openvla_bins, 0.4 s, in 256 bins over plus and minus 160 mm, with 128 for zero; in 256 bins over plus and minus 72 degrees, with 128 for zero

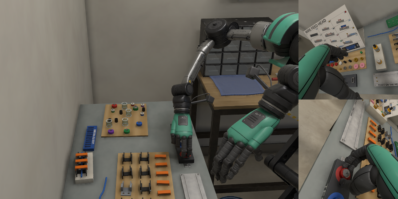R 132 187 1348, 0 89 46, -4 46 -89, 21, tips 15 28 124, 24 65 125, 6 64 126, -10 43 56, -22 41 51. L 196 142 815, 0 88 47, 90 -21 39, 96, tips 15 12 123, 21 -106 124, 4 -106 125, -13 -107 122, -28 -104 102. Base. Camera 827, 0 -89 -47

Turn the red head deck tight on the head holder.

128 128 128 128 74 100 76 128 126 128 128 132 128 128 131 128 128 128 128 128 128 128 128 128 128 128 128 128 255 128 128 128 128 128 128 128 128 128 128 128 128 128 128 128 128 128 128
